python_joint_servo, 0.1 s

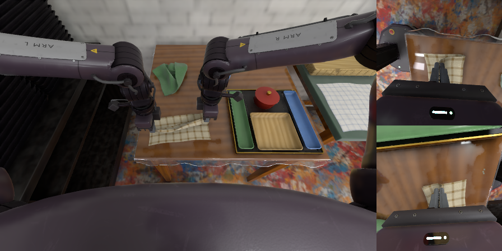R joints 108 22 -118 103 -65 11 80, 450 -74 737, -1 0 -100, -100 1 1, 2. L joints 109 37 -118 117 -70 10 78, 396 138 748, -6 0 -100, 100 -1 -6, 2. Torso joints 556. Base. Head 0 60. Camera 122 0 1250, 50 0 -87, 0 -100 0
right.servo_j([1.879, 0.383, -2.065, 1.804, -1.139, 0.195, 1.404])
right.gripper.move(0.002)
left.servo_j([1.909, 0.638, -2.052, 2.047, -1.214, 0.171, 1.359])
left.gripper.move(0.002)
torso.move(0.556)
base.move(0.000, 0.000, 0.000)
head.move(0.000, 1.046)

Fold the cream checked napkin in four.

right.servo_j([1.905, 0.390, -2.045, 1.811, -1.164, 0.222, 1.404])
right.gripper.move(0.003)
left.servo_j([1.960, 0.646, -2.018, 2.064, -1.256, 0.195, 1.370])
left.gripper.move(0.003)
